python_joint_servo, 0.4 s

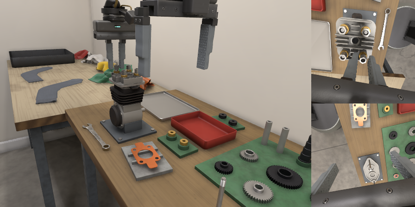R joints 132 41 -128 124 -66 21 -106, 442 -298 266, 0 0 -100, 100 6 0, 110. L joints 125 -4 -128 108 -43 22 -75, 453 20 204, 0 1 -100, -100 7 0, 21. Torso joints 768. Base. Camera 235 -590 339, 47 80 -37, 87 -49 3
right.servo_j([2.309, 0.707, -2.229, 2.170, -1.152, 0.369, -1.844])
right.gripper.move(0.110)
left.servo_j([2.177, -0.076, -2.231, 1.876, -0.743, 0.392, -1.303])
left.gripper.move(0.021)
torso.move(0.768)
base.move(0.000, 0.000, 0.000)

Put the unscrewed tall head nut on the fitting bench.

left.servo_j([2.176, -0.077, -2.232, 1.874, -0.743, 0.394, -1.306])
left.gripper.move(0.000)
